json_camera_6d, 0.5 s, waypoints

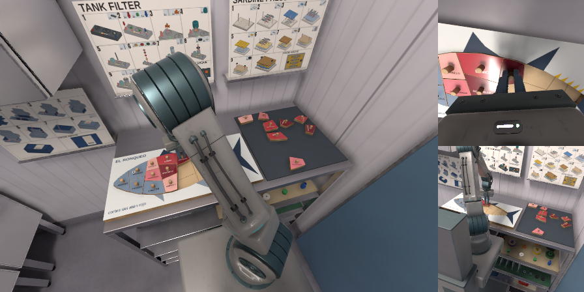R -166 41 764, 0 66 75, 88 -35 31, 12. Base. Head -17 49. Camera 641, 0 -66 -75
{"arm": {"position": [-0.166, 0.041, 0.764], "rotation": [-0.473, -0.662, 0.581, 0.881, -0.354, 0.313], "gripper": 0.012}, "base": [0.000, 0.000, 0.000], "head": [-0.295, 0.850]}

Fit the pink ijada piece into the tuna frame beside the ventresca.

{"arm": {"position": [-0.166, 0.038, 0.761], "rotation": [-0.473, -0.663, 0.581, 0.881, -0.355, 0.313], "gripper": 0.033}, "base": [0.000, 0.000, 0.000], "head": [-0.296, 0.850]}
